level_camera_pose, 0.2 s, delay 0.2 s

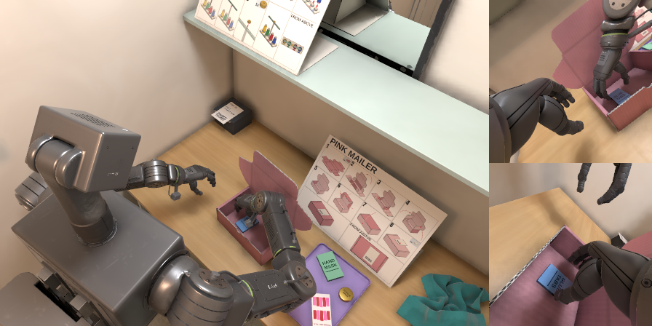R 3 1147 728, 0 100 0, -65 0 76, 60, tips 12 4 105, 18 75 106, 4 78 105, -11 74 102, -23 75 92. L -126 1054 776, 30 95 5, -78 27 -56, 36, tips 12 -15 105, 18 -63 105, 3 -64 105, -10 -64 102, -23 -66 91. Base. Camera 2052, 0 77 64, 100 0 0
R501787432500600500435500576060t500500500i500500500m500500500r500500500l500500500 L468763444530595505422527444036t500500500i500500500m500500500r500500500l500500500 B500500500

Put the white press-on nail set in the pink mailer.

R512774419500600500426500567058m500496500l500502500 L468763444530595505422527444035
